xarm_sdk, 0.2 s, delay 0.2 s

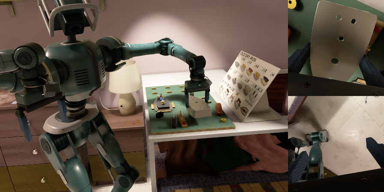R 308 -370 275, 0 0 -100, 0 -100 0, 110. L 483 325 99, 1 0 -100, -72 -69 -1, 90. Base. Camera 901 -714 603, -53 76 -38, 83 56 -6
right.set_servo_cartesian([307.5, -370.0, 274.9, 180.0, 0.0, 0.0])
right.set_gripper_position(850)
left.set_servo_cartesian([483.3, 325.5, 99.4, -179.7, -0.2, -46.0])
left.set_gripper_position(693)
base.move(0.0, 0.0, 0.0)

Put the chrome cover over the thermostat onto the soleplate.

right.set_servo_cartesian([307.1, -369.7, 275.2, 179.9, 0.0, 0.0])
left.set_servo_cartesian([396.0, 350.3, 124.5, -179.9, -0.2, -48.8])
left.set_gripper_position(631)
